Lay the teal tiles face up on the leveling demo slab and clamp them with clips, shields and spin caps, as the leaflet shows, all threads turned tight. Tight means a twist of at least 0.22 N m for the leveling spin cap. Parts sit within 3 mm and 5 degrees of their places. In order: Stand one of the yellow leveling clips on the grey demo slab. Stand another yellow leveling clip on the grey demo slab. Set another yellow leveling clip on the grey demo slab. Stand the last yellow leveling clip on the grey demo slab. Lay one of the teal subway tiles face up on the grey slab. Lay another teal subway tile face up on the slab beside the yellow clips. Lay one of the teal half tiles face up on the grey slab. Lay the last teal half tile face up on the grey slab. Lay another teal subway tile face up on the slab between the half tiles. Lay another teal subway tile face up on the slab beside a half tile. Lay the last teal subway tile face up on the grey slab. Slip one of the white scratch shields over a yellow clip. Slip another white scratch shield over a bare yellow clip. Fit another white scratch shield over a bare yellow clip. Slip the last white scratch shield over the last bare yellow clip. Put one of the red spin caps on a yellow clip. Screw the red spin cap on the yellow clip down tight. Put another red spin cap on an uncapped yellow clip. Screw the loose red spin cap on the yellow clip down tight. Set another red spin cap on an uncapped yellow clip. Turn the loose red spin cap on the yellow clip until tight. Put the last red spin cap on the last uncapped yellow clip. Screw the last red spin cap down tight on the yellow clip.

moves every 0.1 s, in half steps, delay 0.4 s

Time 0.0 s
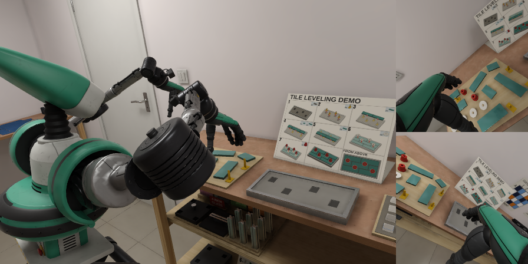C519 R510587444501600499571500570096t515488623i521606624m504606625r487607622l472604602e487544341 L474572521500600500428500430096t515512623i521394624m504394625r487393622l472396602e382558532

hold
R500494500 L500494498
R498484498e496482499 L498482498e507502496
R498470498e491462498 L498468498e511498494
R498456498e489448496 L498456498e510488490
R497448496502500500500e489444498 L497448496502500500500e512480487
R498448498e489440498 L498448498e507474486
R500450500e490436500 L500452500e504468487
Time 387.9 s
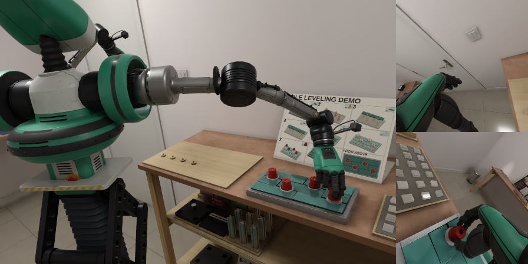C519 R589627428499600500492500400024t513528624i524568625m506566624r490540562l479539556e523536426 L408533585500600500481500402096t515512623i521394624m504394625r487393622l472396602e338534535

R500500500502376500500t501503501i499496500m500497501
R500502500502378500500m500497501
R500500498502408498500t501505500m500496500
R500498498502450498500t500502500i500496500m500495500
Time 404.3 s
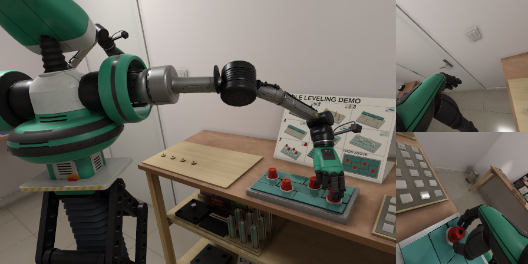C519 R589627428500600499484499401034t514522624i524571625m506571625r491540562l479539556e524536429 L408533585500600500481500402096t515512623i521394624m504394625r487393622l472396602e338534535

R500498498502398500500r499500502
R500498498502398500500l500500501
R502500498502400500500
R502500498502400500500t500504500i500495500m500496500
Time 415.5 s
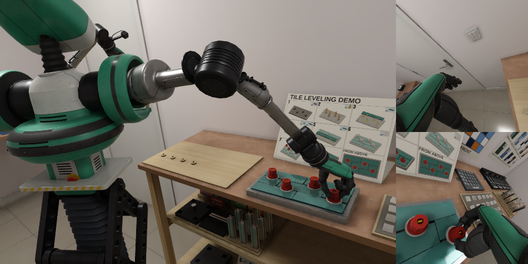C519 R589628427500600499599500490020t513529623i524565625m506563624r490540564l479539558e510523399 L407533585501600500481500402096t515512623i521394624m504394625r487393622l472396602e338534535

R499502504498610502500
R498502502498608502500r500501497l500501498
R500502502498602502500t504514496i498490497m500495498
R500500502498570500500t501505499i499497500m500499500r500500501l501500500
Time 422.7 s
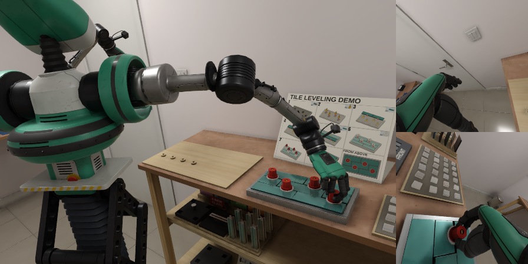C519 R589630427500600499532500405018t513530623i525564625m507562624r491540559l479540554e521532417 L408533585500600500481500402096t515512623i521394624m504394625r487393622l472396602e338534535

R500500502500522500500t508531486r500502499l500501499
R500500502500542500500
R500502502500552500500t508529488i496483493m499487494
R500502502500556500500t508521492i496486495m499491496r499501499
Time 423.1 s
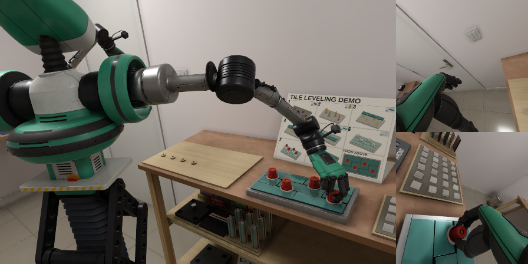C519 R589630427499600499532499405018t513530623i525564625m507562624r490541557l479541552e521532418 L407533585500600500481500402096t515512623i521394624m504394625r487393622l472396602e338534535

R500500502500556500500t508525490i496484494m499489495
R500500502500552500500t509529488i496483494m499488494
R500502502500534502500t510532486i496481493m499486493
hold
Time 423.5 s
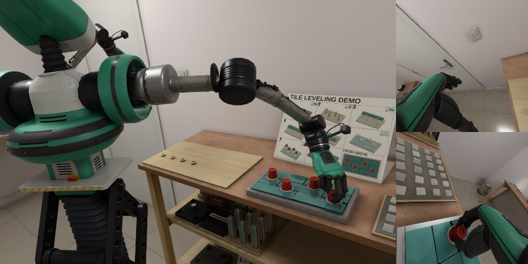C519 R589630427500600499504499400018t513530623i525564625m507562624r490542556l478542551e523534424 L407533585501600500481500402096t515512623i521394624m504394625r487393622l472396602e338534535

R498500500t512532486
hold
hold
R498500500500494500500
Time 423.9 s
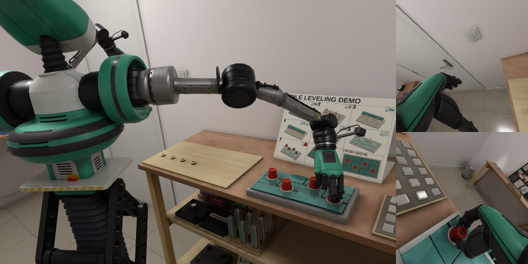C519 R589629428499600500474499403018t511530623i524563625m506562624r489543556l478542551e524539435 L408533585500600500481500402096t515512623i521394624m504394625r487393622l472396602e338534535

R498498500500488500500t510525491i498486495m499489495
Rt504509498i499495499m500496499
Rt499500500i500501500m500501500
Rt499499500
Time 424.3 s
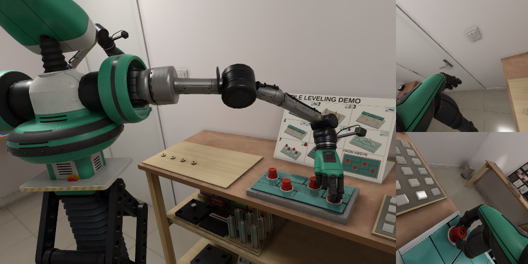C519 R589629428499600499475499403018t511530623i524563625m506562624r489543556l478542551e524539435 L408533585500600500481500402096t515512623i521394624m504394625r487393622l472396602e338534535

Rt499499500i500502500m500502500
Rt500498500i500502500m500502500
Rt501494500i500505500m500506500r500499501l500499501
Rt502493500i499507499m500508500r500499502
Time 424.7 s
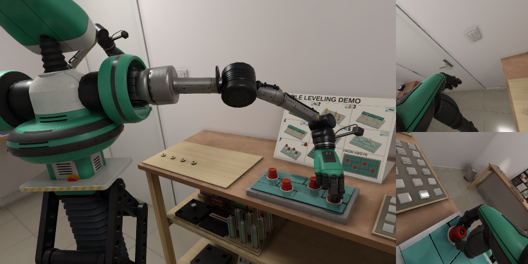C519 R589629428499600499480499402021t512529623i524565625m506563624r489543556l478542551e524538433 L408533585500600500481500402096t515512623i521394624m504394625r487393622l472396602e338534535

Rt503494501i499505500m500506501r500500505l501498505
Rr500499504l501499504
Rm500501501r500499507l501498504
Rt501500500l501499503
Rr500499505
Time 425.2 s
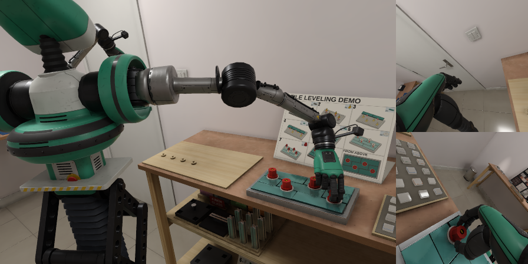C519 R589629428499600499480499402031t512524623i524570625m506569624r490542557l478541552e524538433 L408533585500600500481500402096t515512623i521394624m504394625r487393622l472396602e338534535

Rr500500502l500500502
hold
R500500500500492500500l500500501
R499498496500458498500l500500501
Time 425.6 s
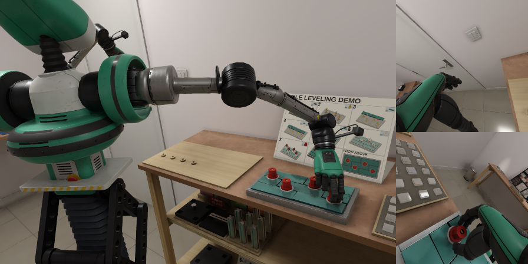C519 R589629428499600499480499402037t514520624i523573625m506572625r490541564l479539557e524538433 L408533585500600500481500402096t515512623i521394624m504394625r487393622l472396602e338534535

R499494496500420498500
R499492496502398498500
R500496498502394498500
R500500498500394500500
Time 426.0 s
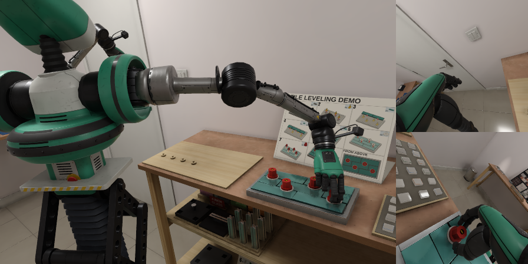C519 R589629428499600499481499402037t515521624i523573625m506572626r490540566l478539559e524538433 L408533585500600500481500402096t515512623i521394624m504394625r487393622l472396602e338534535

R500502500500400500500e469468437
R500502500500434500500
Rt500502500i500497500m500497500
Rt500504500i500495500m500495500
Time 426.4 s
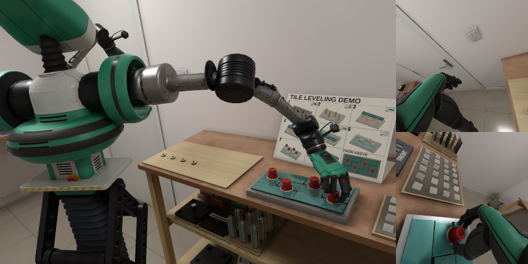C519 R589629427500600499543499410037t515521624i523573625m506572626r490540566l478539559e520530415 L407533585500600500481500402096t515512623i521394624m504394625r487393622l472396602e338534535

Rt500504500m500495500
R500500498t500504500i500495500m500494500
Rt500504500i500495500m500495500
Ri500495500m500494500
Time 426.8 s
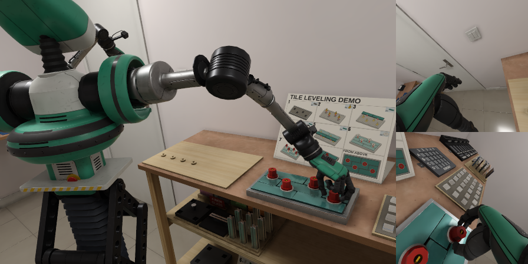C519 R589629427500600498580499440036t515521624i523572625m506572626r490540566l478539559e516525407 L407533585500600500481500402096t515512623i521394624m504394625r487393622l472396602e338534535

Rt500504500i500500499m500494500
Rt500499500i500501499m500494499
Rt501506499i500494499m500497499
Rt502520494i499487497m500491495r500500498l501501498
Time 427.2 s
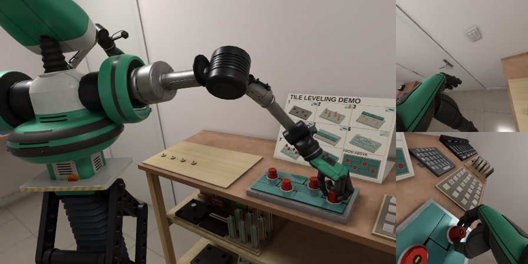C519 R589629427500600499580499440025t515526624i523567626m506565626r490540566l478539559e516525407 L408533585500600500481500402096t515512623i521394624m504394625r487393622l472396602e338534535

Rt502522493i498487497m500490495r500500497l501501497
Rt502524492i498487496m500489495
Rt502527490i498485495m499488494r500500497l501501498
Ri498484495r500500497l501501498
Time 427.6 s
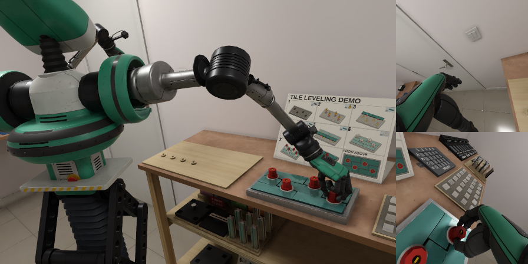C519 R589629427500600499580499439022t515527624i524567625m506561626r490540566l478539559e516525406 L408533585500600500481500402096t515512623i521394624m504394625r487393622l472396602e338534535

R500500502500502500500t503528489l501501498
R500500502500522500500t503531487i497482494m500487493r500500497l500500498
R500502502502540500500t504534485i496480493m500485493l500500498
R500502502500534500500r500501497l500500498
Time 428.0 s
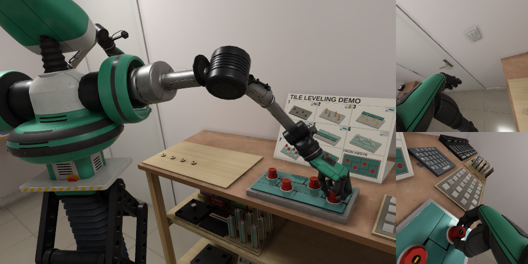C519 R589629427500600499580499439019t515529624i524565625m506560625r490540563l479540556e516525407 L408533585500600500481500402096t515512623i521394624m504394625r487393622l472396602e338534535

Rt507534485m499484492l500501498
R498502500t509534485r500501498
hold
R498502498500504500500
